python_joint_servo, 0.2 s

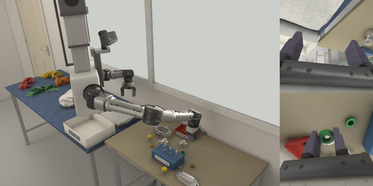R joints 84 42 -107 64 95 -69 -98, 632 -380 100, 1 0 -100, -87 -49 -1, 30. L joints 33 57 -39 136 86 -95 117, 327 221 190, -13 -32 -94, 79 -61 9, 94. Torso joints 422. Base. Camera -3 -1705 1173, 19 87 -45, 97 -25 -6
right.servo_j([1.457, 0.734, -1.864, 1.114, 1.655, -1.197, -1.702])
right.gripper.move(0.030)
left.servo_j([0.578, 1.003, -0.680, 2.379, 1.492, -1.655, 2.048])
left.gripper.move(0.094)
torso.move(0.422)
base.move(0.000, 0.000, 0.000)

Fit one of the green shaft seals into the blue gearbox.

right.servo_j([1.494, 0.916, -1.887, 1.397, 1.591, -1.189, -1.595])
right.gripper.move(0.020)
left.servo_j([0.563, 1.003, -0.687, 2.372, 1.473, -1.645, 2.037])
torso.move(0.429)
